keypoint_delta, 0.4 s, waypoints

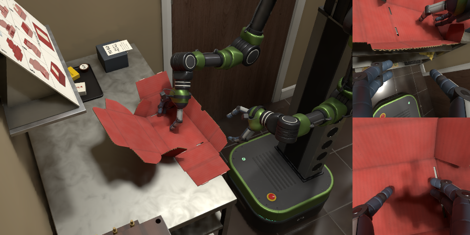R -38 1131 1035, -41 90 -15, -44 -6 90, 72, tips 0 -45 146, 12 44 146, -12 44 147. L 206 1108 970, -70 68 24, -8 -40 91, 72, tips 0 45 146, 12 -44 146, -12 -44 146. Base. Camera 2013, 0 74 68, 100 0 0

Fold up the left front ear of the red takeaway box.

R500512498505503498497498514t500493500i500500501m500505501 L479521493501505497501501505t500500500i500500500m500501500 B500500500
